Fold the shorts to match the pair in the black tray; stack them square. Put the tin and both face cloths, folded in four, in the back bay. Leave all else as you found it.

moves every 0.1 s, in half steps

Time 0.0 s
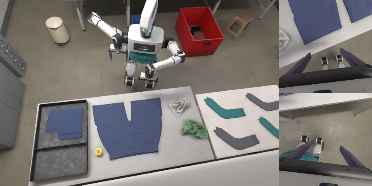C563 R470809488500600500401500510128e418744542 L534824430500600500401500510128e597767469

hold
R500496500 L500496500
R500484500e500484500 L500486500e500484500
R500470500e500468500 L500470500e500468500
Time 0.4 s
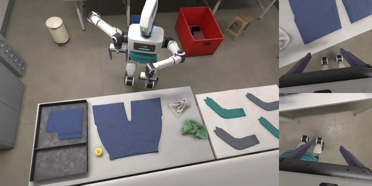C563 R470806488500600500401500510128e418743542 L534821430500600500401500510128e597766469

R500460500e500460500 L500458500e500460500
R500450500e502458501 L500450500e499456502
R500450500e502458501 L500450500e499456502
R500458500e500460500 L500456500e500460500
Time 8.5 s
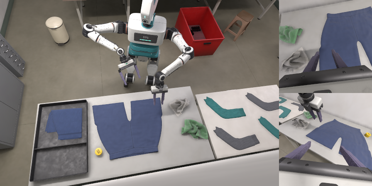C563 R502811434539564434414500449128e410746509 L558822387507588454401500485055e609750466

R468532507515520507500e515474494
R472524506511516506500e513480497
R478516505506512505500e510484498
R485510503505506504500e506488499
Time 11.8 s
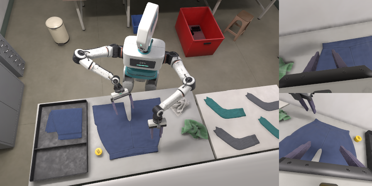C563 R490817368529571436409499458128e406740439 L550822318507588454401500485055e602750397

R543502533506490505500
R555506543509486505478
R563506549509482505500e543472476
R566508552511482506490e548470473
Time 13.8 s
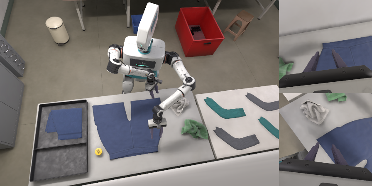C563 R554831412530593478441500419055e469732416 L550822318507588454401500485055e602750397

hold
hold
R507504498 L495512491
R517510496 L490526481
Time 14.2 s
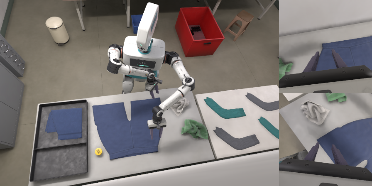C563 R555832412530593478441500419055e469733415 L549824317507588454401500485055e601751397

R522518492 L486540476
R525524492 L484546472
R524530493 L486550470
R521534494 L487552471
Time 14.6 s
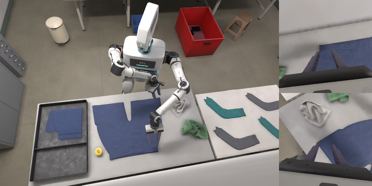C563 R560837410530593478441500419055e475737414 L546834310507589454401500485055e594758394

R518538494 L490554474
R515540494 L495554478
R512544495 L498554480
R511546493e505550481 L501552483
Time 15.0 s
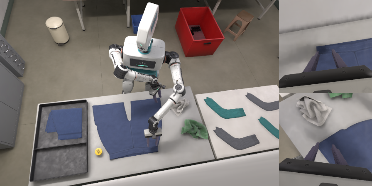C563 R563847409530593478441500419055e480743412 L545846306507589454401500485055e588766392

R507542495e495560478 L501546486
R503534497e494554482 L500536490
R500520500 L501518496
hold
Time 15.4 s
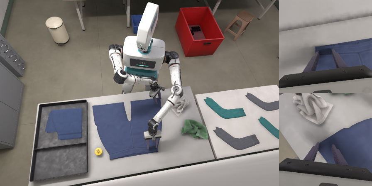C563 R564853408530593478441500419055e480754409 L546852304507588454401500485055e585772392

hold
R500500500
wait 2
R500502500
hold
R500502500
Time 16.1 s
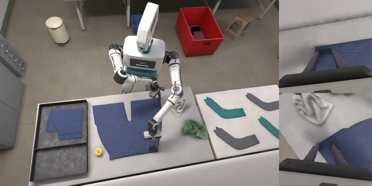C563 R564853408530593478441500419055e480754409 L546852304507588454401500485055e585771392

R500502500
R500504500
hold
R500502500
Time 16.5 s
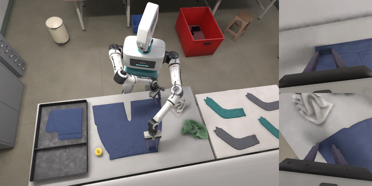C563 R564854408530593478441500419055e480754409 L546852304507588454401500485055e585771392

R500502500
hold
R500502500
R500504500
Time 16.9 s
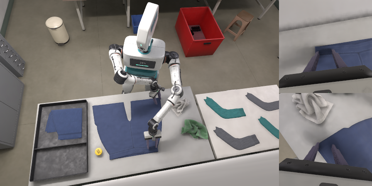C563 R564854408530593478441500419055e480754409 L546852304507588454401500485055e585771392

hold
hold
R500502500501500498494
hold
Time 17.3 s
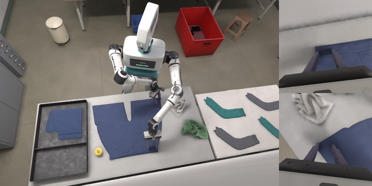C563 R564855408531593478441500419055e480755408 L546852304507588454401500485055e585771392

R498500496500500500488
R498500496
R498500496500500500488
R497500497
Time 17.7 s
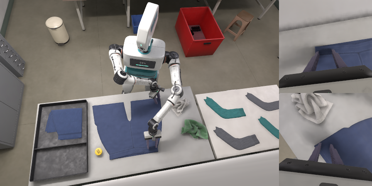C563 R563855407531593478441500419037e479755408 L546852304507588454401500485055e585771392

R497500497500500500493
R497500497
R498502496500500500494
R498504496
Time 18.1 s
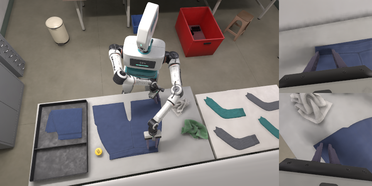C563 R563855407531593478441501419024e479755408 L546852304507588454401500485055e585771392

R498502496500500500494
R497502497
R497502497500500500494
R497504497
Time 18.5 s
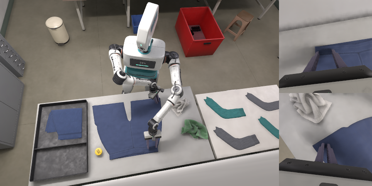C563 R562856406531593478441501419012e478755408 L546852304507588454401500485055e585771392

R498504496500500500496
R498502496
R497502497500500500495
R497502497
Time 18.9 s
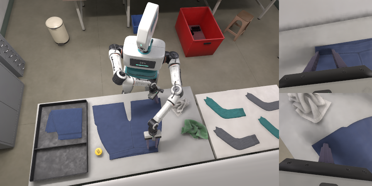C563 R562856405531593478441501419000e477756408 L546852304507588454401500485055e585771392

R500502497
R500504497
hold
hold
R500504500
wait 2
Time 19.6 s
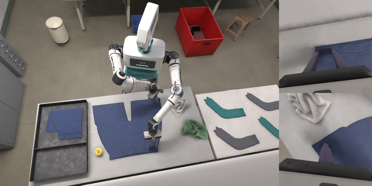C563 R562857405531593478441501419000e477756408 L546852304507588454401500485055e585771392

L494502498500500500510
L490504497499500502520
L488506498
L491506498
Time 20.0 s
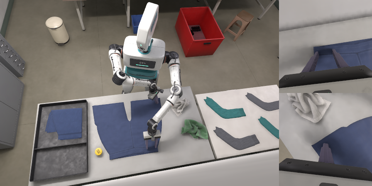C563 R562857405531593478441501419000e477756408 L544853304507588453401500485072e584772392

L494504498
hold
hold
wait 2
L500502500
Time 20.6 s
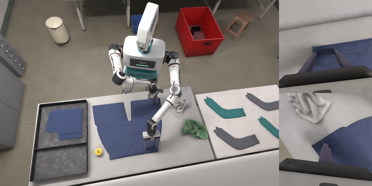C563 R562857405531593478441501419000e477756408 L543853303507588453401500485075e582773392

L500506500
L500510500
L500510500
L500508500
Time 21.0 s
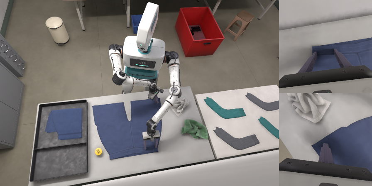C563 R562857405531593478441501419000e477756408 L543855303507588453401500485075e582774392

L500508500
L500508500
L501508498
L500510500
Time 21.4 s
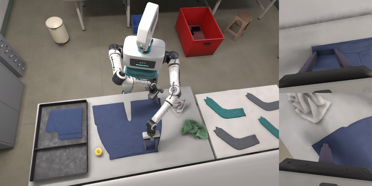C563 R562857405531593478441501419000e477756408 L543856303507588453401500485075e582775392

L500510500
hold
L500512500
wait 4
L500512500502500501496
hold
hold
hold
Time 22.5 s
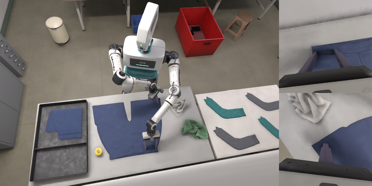C563 R562857405531592478441500419000e477756408 L543856303507588453401500485071e581775392

hold
hold
L502510501502500501496
hold
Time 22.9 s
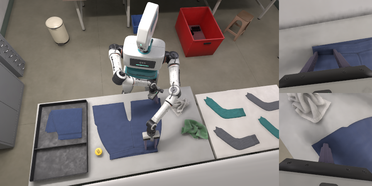C563 R562857405531592478441500419000e477756408 L543856303507588453401500485068e582775392

L500512500
hold
L502512501500500500495
hold
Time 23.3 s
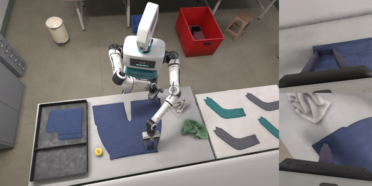C563 R562857405531592478441500419000e477756408 L543856303507588453401500485063e582775392

hold
hold
L502512501502500501496
hold
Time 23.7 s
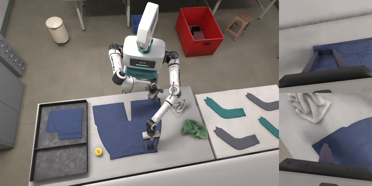C563 R562857405531592478441500419000e477756408 L543856303507588452401500485060e582775392

hold
hold
L500512500503500500496
hold
L502512501502500501500
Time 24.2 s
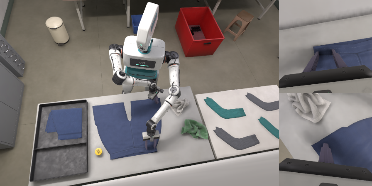C563 R562857405531592478441500419000e477756408 L543856303507588453401500485056e581775392

hold
L502512501502500501496
hold
L500514500
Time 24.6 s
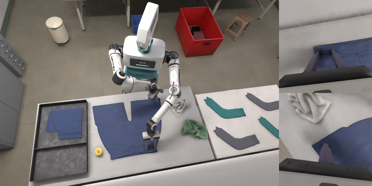C563 R562857405531592478441500419000e477756408 L543856303507588453401500485052e582775392

hold
L502514501502500501496
hold
L500512500
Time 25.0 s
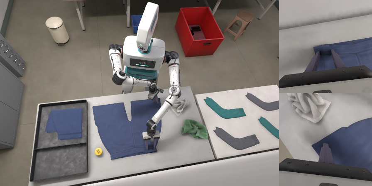C563 R562857405531592478441500419000e477756408 L543856303507588453401500485049e582775392

hold
L502514501500500500496
hold
hold
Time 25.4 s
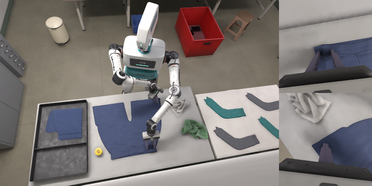C563 R562857405531592478441500419000e477756408 L543856303507588452401500485045e582775392

hold
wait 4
L500512500503500500494
L497514500
L497514500502500501490
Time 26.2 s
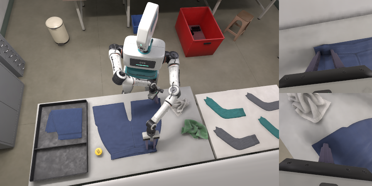C563 R562857405531592478441500419000e477756408 L543856303507588453401500485045e581775392

L494514501
L494514501502500501490
L494514501
L494514501502500501494
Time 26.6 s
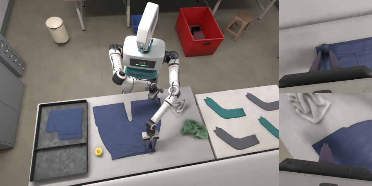C563 R562857405531592478441500419000e477756408 L542856303507588453401500485024e580775392

L493514499
L494514501502500501495
L493514499
L493514499502500501495
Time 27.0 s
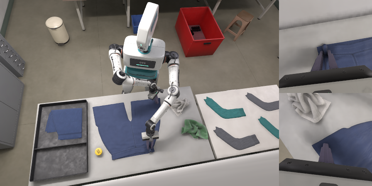C563 R562857405531592478441500419000e477756408 L541856303507588453401500485015e579776392

L492514501
L493514502500500500495
L492514501
L493514499502500501496
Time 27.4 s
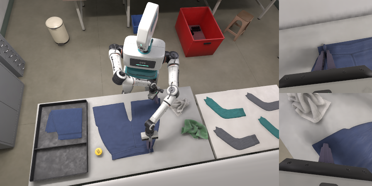C563 R562857405531592478441500419000e477756408 L540856303507588452401500485007e578776392

L492516501
L494516501
L493516499
L492514501
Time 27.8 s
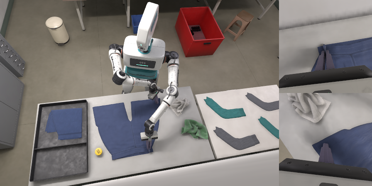C563 R562857405531592478441500419000e477756408 L539856302507588453401500484006e577776392

hold
L496516502
hold
L496514502
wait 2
R500498500
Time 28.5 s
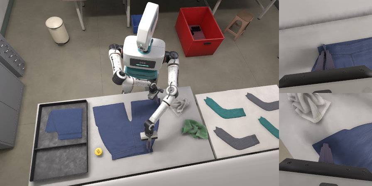C563 R562857405531592478441500419000e477756408 L539856302507588453401500484006e577776392

R500490500502500501513
R500488500
R498490499500500503540
R499494502502500504540
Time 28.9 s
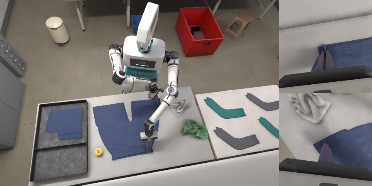C563 R561854405529593478441500419010e477755408 L539856302507588453401500484006e577776392

R502498504503500505540
R502500504503500503540
R500502500502500501535
hold
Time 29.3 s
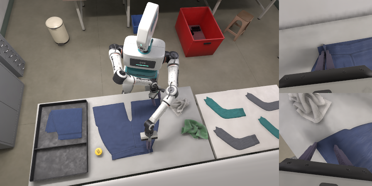C563 R562854406527594480441500419075e478755408 L539856302507588453401500484006e577776392

hold
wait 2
R500504500
R500506500
R501506498
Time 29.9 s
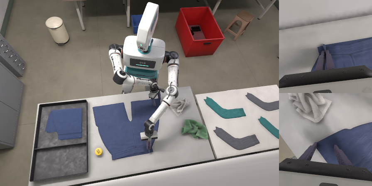C563 R562855406527594480441500419075e478755408 L539856302507588453401500484006e577776392

R500506497
hold
R498504499
R501506498
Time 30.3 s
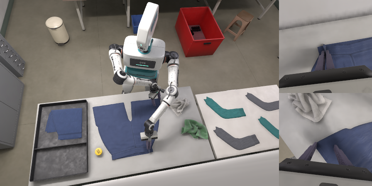C563 R562856406527594480441500419075e479755408 L539856302507588453401500484006e577776392

R501506498
hold
R498504499
R500506500
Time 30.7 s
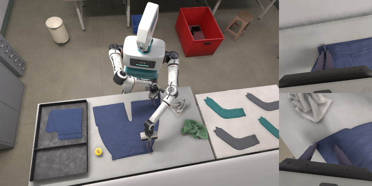C563 R562856406527594480441500419075e479756408 L539856302507588453401500484006e577776392

R501506498
R500506497
R498508499
R498508499502500501496
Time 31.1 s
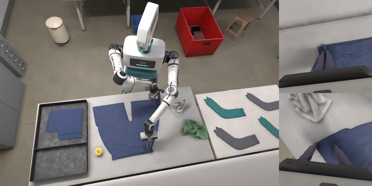C563 R562857406528594480441500419075e479756408 L539856302507588452401500484006e577776392

hold
hold
R500510497
hold
hold
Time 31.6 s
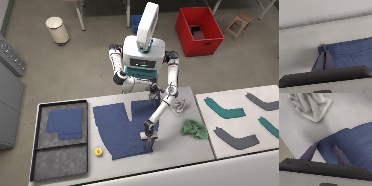C563 R562857406527594480441500419071e479757408 L539856302507588452401500484006e577776392

R498508499499500502495
R497508497
R497508497500500500497
R497510497
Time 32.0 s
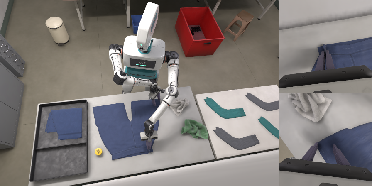C563 R562857406528594480441500419064e479757408 L539856302507588452401500484006e577776392

R497510497499500502495
R495510496
R495510496502500501496
hold
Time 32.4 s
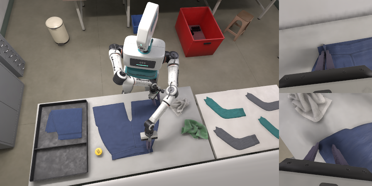C563 R562857406528594480441501419056e478757408 L539856302507588452401500484006e577776392

R495510496500500503496
hold
R497510497499500502496
R495510496
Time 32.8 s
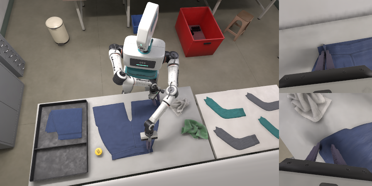C563 R561857405528594480441500419049e478757408 L539856302507588452401500484006e577776392

R495510496502500501496
hold
R495510496
hold
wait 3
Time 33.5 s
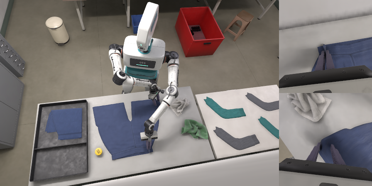C563 R561857405528594481441501419045e478757408 L539856302507588452401500484006e577776392

R495510496499500502494
hold
hold
hold
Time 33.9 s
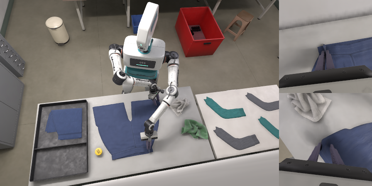C563 R561857405528594480441500419039e478757408 L539856302507588452401500484006e577776392

hold
hold
R495510496500502503495
hold
hold
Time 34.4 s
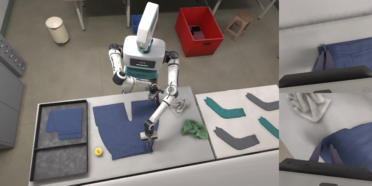C563 R561857405528594480441500419035e478757408 L539856302507588452401500484006e577776392

hold
R495508496502500501494
R495510496
hold
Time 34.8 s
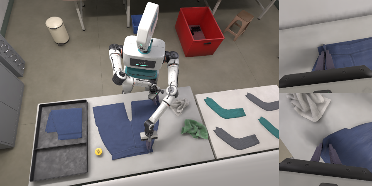C563 R561857405528594480441501419029e477757407 L539856302507588452401500484006e577776392

R497510497499500502500
R497508497499500502495
R495510496
hold
hold
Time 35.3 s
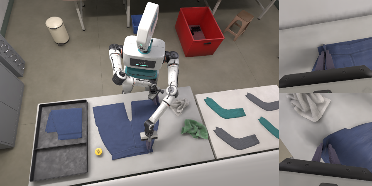C563 R561857405528594480441500419024e477757407 L539856302507588452401500484006e577776392

R495510496502500501495
hold
hold
hold
R495510496499500502495
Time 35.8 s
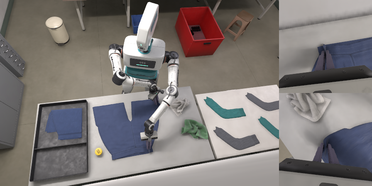C563 R561857405528594480441501419020e477757407 L539856302507588452401500484006e577776392

hold
hold
hold
R495510496500502503495
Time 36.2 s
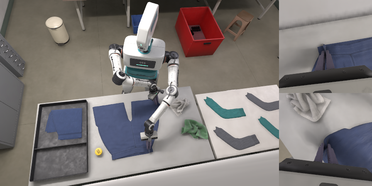C563 R561857404528594480441500419011e477757407 L539856302507588452401500484006e577776392

hold
R497510495502500501497
hold
R497508497499500502497
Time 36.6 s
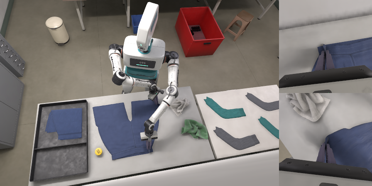C563 R560857404528594480441500419004e477757407 L539856302507588452401500484006e577776392

R497510497
R497510497502500501500
hold
hold
